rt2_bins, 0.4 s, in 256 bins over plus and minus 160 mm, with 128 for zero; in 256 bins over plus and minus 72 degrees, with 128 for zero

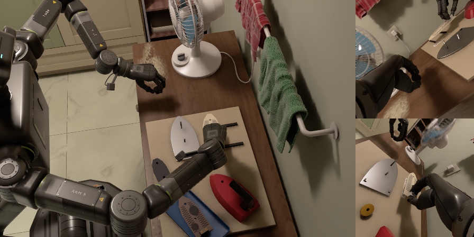R 609 -82 96, 20 19 -96, 12 97 22, 9, tips 15 34 124, 24 58 126, 7 59 126, -10 41 57, -22 41 52. L 455 214 73, 36 -8 -93, -90 21 -37, 20, tips 15 -29 124, 23 -62 126, 6 -65 126, -10 -41 64, -21 -39 58. Camera 422 -836 1343, 6 58 -82, 98 -19 -6

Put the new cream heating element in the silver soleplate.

0 72 141 133 128 128 139 255 128 128 128 128 128 128 128 128 128 127 129 127 128 129 127 128 128 128 128 128 128 211 128 128 128 128 128 128 128 128 128 128 128 128 128 128 128
